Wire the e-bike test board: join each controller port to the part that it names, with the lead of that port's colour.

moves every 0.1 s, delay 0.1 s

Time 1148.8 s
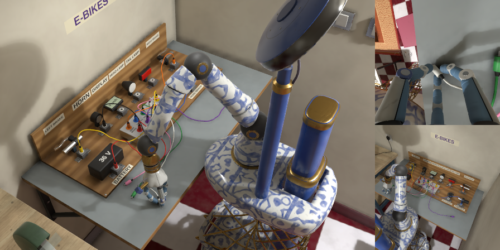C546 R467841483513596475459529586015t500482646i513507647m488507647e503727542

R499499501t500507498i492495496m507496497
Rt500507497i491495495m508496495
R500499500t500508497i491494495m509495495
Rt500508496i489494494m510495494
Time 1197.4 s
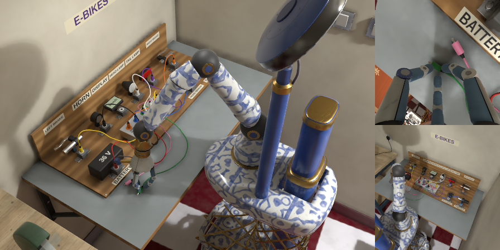C546 R448840498490596475539527588021t500482647i516509646m484509646e508723539

R500505500
hold
hold
hold
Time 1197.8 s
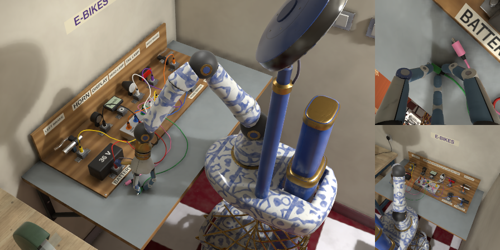C546 R448841498489596475539528588021t500482646i516509646m484509646e507724539

hold
Rt500500501
R499501498
R499502496
R499502495
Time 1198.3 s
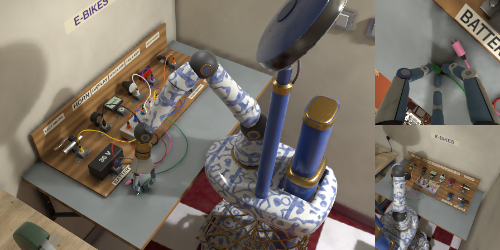C546 R447841498489596475539528588020t500483646i516509646m484509646e507724539

R498503496t500497501
Rt500496502
R500502499
Rt500497502
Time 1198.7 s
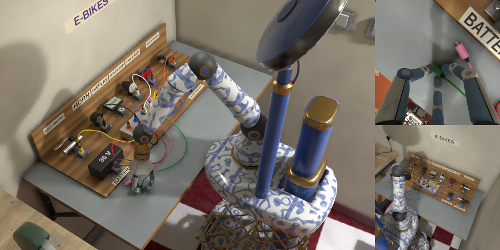C546 R447841497489596475539528588020t500482646i516509646m484509646e507724538

hold
hold
Rt500501499
hold
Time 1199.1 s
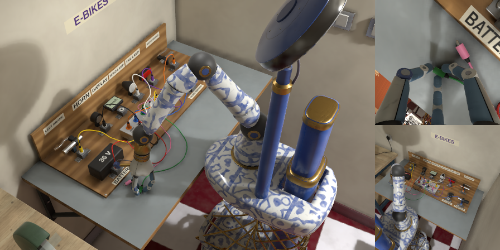C546 R447842496490596475539527588022t500480648i516509646m485509646e506725538

Rt500503499
Rt500506499i496498500m504497500
hold
Rt500505500i496497500m504497500
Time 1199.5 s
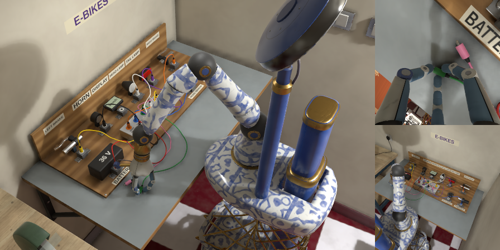C546 R447842496490596475539527588017t500484647i515509647m486508647e506725538

Rt500502499i498499499m502499499
Rt500505497i493496496m507496496
Rt500509495i489494493m511494493
Ri489495494m512493493
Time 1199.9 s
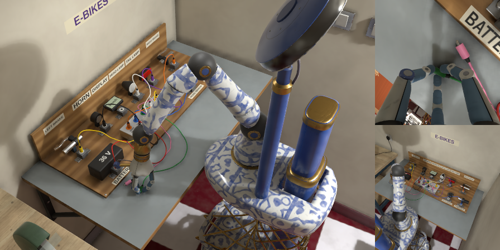C546 R447842496490596475539527588010t500487645i512505645m488506646e506725538

R500499500
Ri490499496m510497495
Rt500502499
Rt500503498i490497495m509497495
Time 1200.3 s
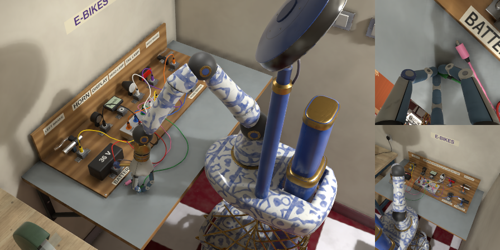C546 R447842496490596475539527588005t500492643i511504645m489504645e507724538

Rt500502499
R500499500
R500498500
R500496500
R500495500
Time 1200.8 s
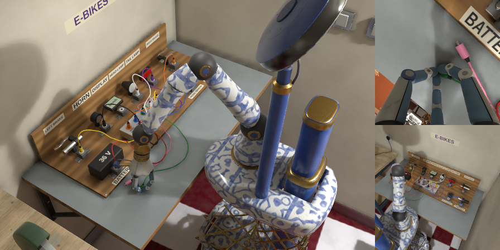C546 R447841496490596475539527588005t500492643i511503645m489504644e507724538

R500496500
hold
R500499500
hold
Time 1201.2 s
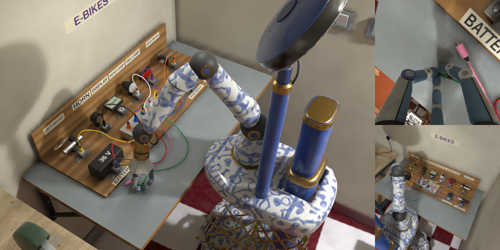C546 R447840496490596475539527588005t500492643i511503645m489504644e508724538

hold
Rt500499500i493499497m507498497
Rt500492502i501504500m499503500
Rt500485503i509508501m491508501
Rt500485503i511509502m489509502
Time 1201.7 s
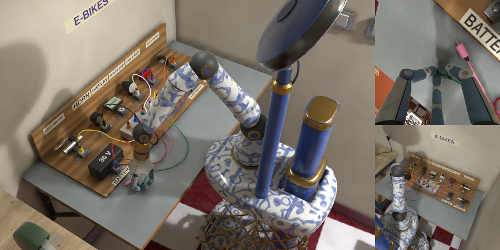C546 R447840496490596475539527588014t500484645i513507645m488507645e508724538

Rm490507502
Rm495503501
hold
Rt500499500
hold
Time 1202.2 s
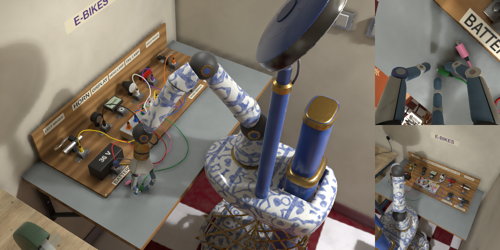C546 R447840496490596475539527588035t500474647i522513647m478513646e508724538

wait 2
R500494501t500504500i497499500m502498500
R501487502t500505500i496498500m504497500
R503481506t500505500i496498500
R504478510t500504500i496497500m504498500
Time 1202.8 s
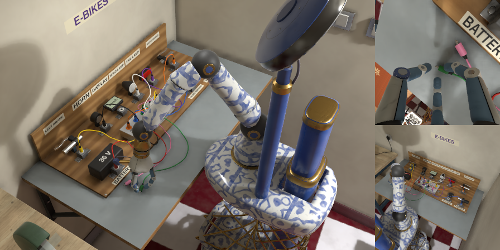C546 R447835497489596475539527588027t500479647i519511647m481511646e511721538

R504481510t500503499i496498499m504498499
R504486508t500502500i498499500m502499500
R502493504t500503499i497498499m503498499
R501498502t500506498i493496497m507496497
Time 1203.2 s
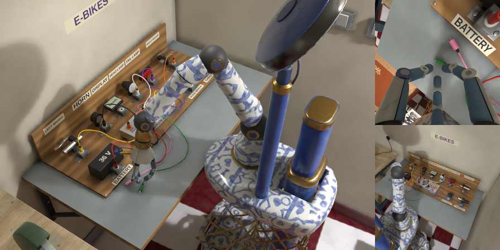C546 R449829501489596475539527588020t500482646i516509646m484509646e516718539

Rt500499500i500500501m500500501
Ri502501501
hold
Rt500499501
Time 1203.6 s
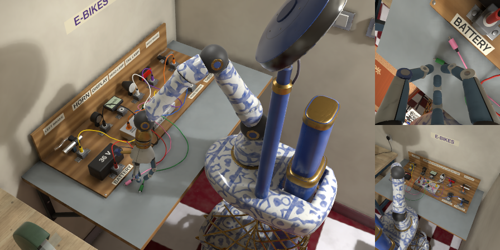C546 R449829501490596475539527588020t500482647i515509646m485509647e516718539

Rm499501500
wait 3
R499507501500497500500
R498514501500494500500
R498519501500491500500
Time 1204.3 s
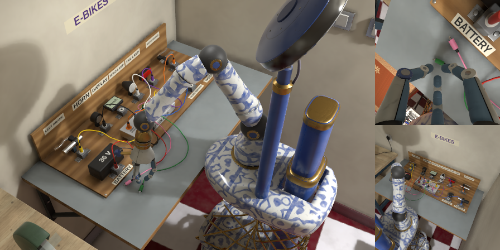C546 R449832501491596474535527590020t500482647i515509646m484509647e514720540

R499520500500489500500
R499518500500491500500
R499514500500494500500
R500510500
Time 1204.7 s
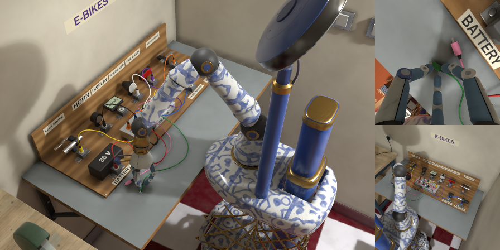C546 R448840501495596473523527593020t500482647i515509646m484509647e507724542

R500507500
R500504500
hold
R501502500500500500500
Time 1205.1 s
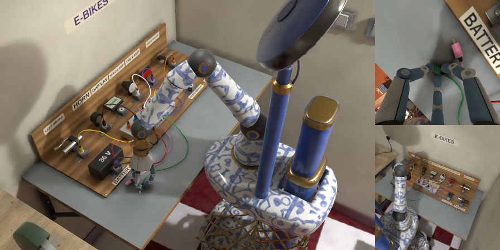C546 R448841501494596473522527593020t500482647i515509646m484509647e506725542

hold
hold
hold
hold
R500502498
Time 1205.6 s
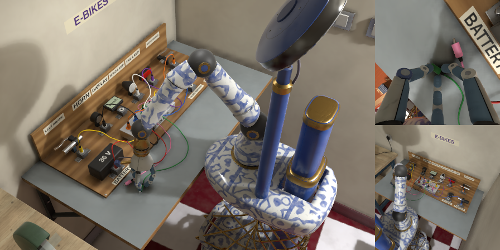C546 R448841501494596473522528593020t500482646i515509646m484509647e506725543

R499502496
R499502495
R499502495t500498501
R500502497t500497501
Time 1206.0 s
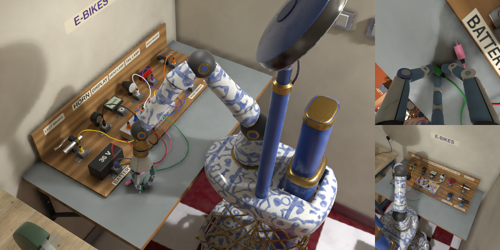C546 R448841499494596473522528593019t500483646i515509646m484509647e506725542

hold
Rt500498501
hold
Rt500498501i498499500m503498500
Rt500499500i496498500m505497500
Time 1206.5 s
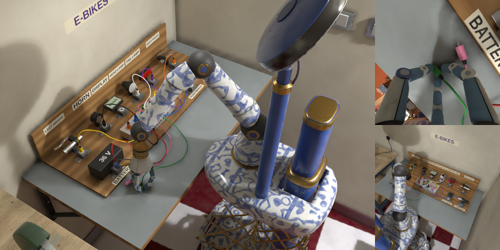C546 R448842499494596473522528593020t500481647i515509646m485509647e506726541

hold
Ri496498500m505497500
Rt500501500i498499499m503498499
Rt500505498i494497497m507496496
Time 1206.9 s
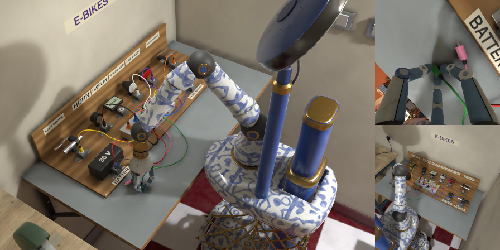C546 R448842499494596473522528593016t500480646i512507647m488507648e506726541

Rt500507497i493496495m508495494
Rt500508497i491495495m510494494
R500500501t500508497i491495495
Rt500509497i490494495m511494494
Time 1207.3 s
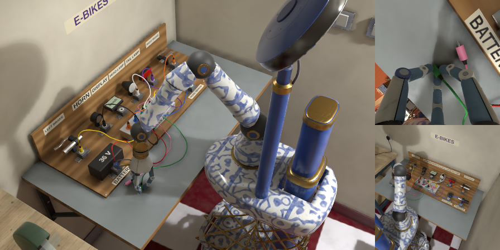C546 R448842499494596473522528593013t500481646i511506646m489506646e505726541

Rt500510496i490494494m512493493
R500500500
hold
R500498500
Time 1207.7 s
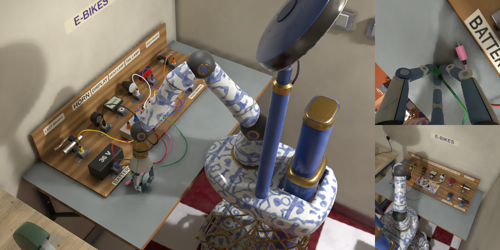C546 R448841499494596473522528593012t500482646i511506645m490506646e506726541

R501497501
R500496501
R500495500i493494496m507494496
hold
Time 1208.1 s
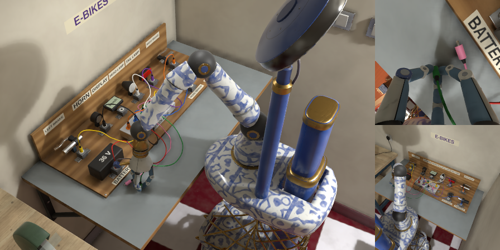C546 R448840499494596473522527594009t500483645i509505644m493505645e507725541

hold
hold
R499500499505500498500
R499500497510500496500
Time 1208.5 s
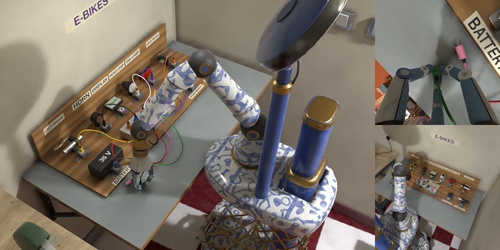C546 R448840499496597476523525594009t500482646i509505644m492505645e506725540

R498501495512500496500
R498501496512500496500i494494496m506494496
hold
R499500500503500500500
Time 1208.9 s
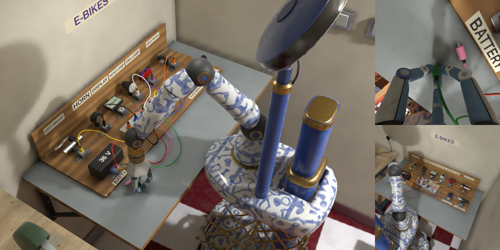C546 R447840498501600490523509597009t500482646i509505644m492505645e504726531

R500500501
hold
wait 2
Rt501500500i503502500m497502500
hold
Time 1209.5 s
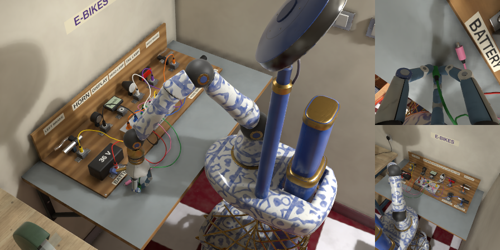C546 R447840498501600491523508597009t500482646i509505645m492505645e504726531

hold
Ri503501500m497501500
Ri503501500m497501500
Rm497501500
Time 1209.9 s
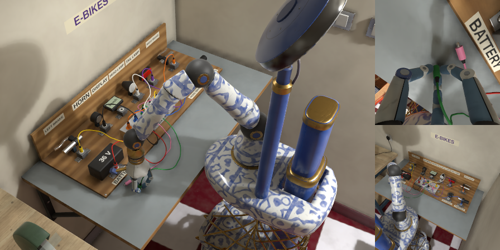C546 R447840498501600491523508597015t500482646i513507645m489507645e504726531

Ri500500501
Rm499501501
Rm500500501
Ri499500501
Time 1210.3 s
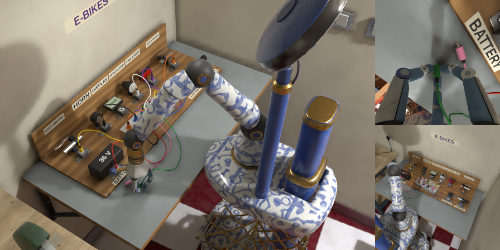C546 R447840498501600491523508597017t500482646i514507645m486508646e504726531

hold
hold
R501500499503505509500t500501501i499499501m501499501
R502500499506510519500t500503501i496498500m503498500
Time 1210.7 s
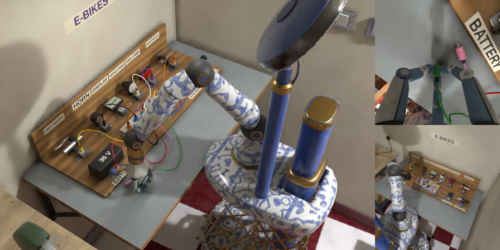C546 R447841498496600493526508596016t500482646i513507647m487508646e506725529

R504499498507512524500t500504501m504498500
R503500498506511523500t500505500i499499500m504498500
R502499498503507515500t500503498i496498498m504498498
R501498498t500506496i491495495m508495495
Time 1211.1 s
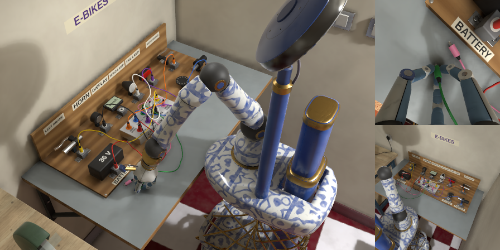C546 R447841498467594504537509592012t500485647i512507647m489507647e518719515

Rt500509495i486492492m512493492
Rm511494493
Rm510495494
Ri488493493
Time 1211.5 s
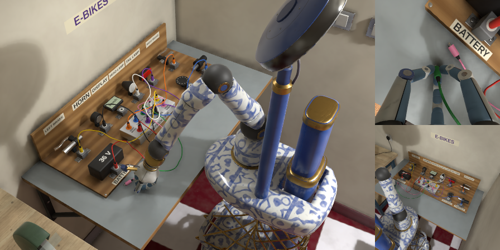C546 R447840498466594504538509592009t500485646i510506646m490505645e518719515

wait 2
R500486503t500513493i483489488m515492491
R499471508t500515492i480488486m518491489
R498459517t500516492m518490488
R496454525501499500500i480487486
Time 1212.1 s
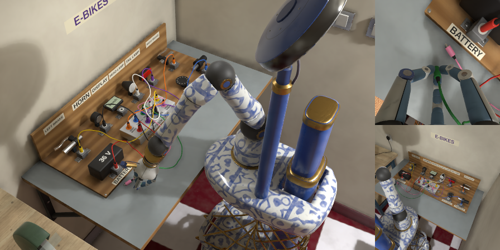C546 R447832500466594504538509592008t500486646i510506646m491505645e524715521

R494455533503494499500
R493460539505488498500
R491466544507484497500
R490470548508482496500
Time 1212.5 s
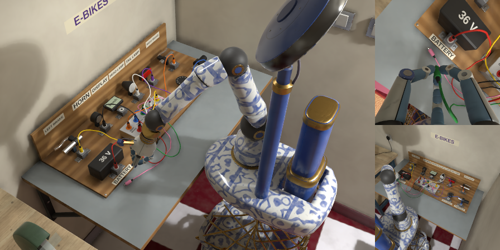C546 R444814515467594505526504596008t500486646i510506646m491505645e533711530

R488475551508479495500
R488480552509477495500
R487485553509476495500
R486489554509476495500t500516491i479488486m519489487
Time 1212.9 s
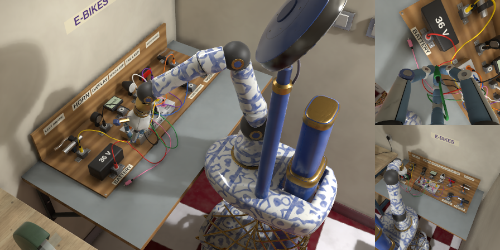C546 R440804537472596506494492600008t500486646i510506646m491505645e532711535

R485493555509475495500
R485496555509474495500
R485500555509475495500
R484504555508476495500
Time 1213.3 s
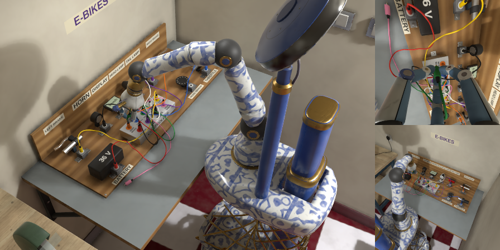C546 R433801561477597507457483589008t500486646i510506646m490505645e523715543

R483509554507476495500
R483514552507477495500
R483519550506479496500
R483525547505482496500
